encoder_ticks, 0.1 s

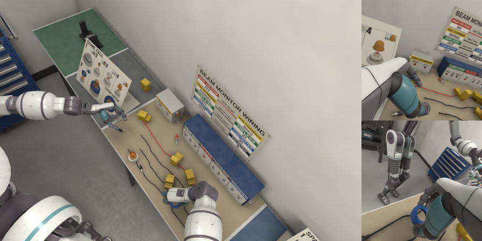R joints 29 83 -40 107 116 -73 -94, 416 -444 951, 0 0 -100, -28 96 0, 48, tips 22 21 153, 34 89 154, 8 89 154. L joints 50 54 -60 120 48 -34 79, 590 27 1028, -5 -78 -63, -100 7 0, 29, tips 21 -24 153, 22 -92 155, 9 -54 92. Torso joints 559. Camera 116 -538 2293, 46 21 -86, 53 -85 8
2380,2989,1598,3271,3369,1216,974,48,22,21,153,34,89,154,8,89,154,2613,2658,1364,3412,2591,1665,2946,29,21,-24,153,22,-92,155,9,-54,92,559

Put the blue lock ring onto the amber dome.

2413,2939,1607,3307,3325,1197,1058,33,24,48,148,32,74,151,8,76,150,2613,2658,1364,3412,2590,1665,2946,30,21,-24,153,22,-93,155,9,-55,92,559
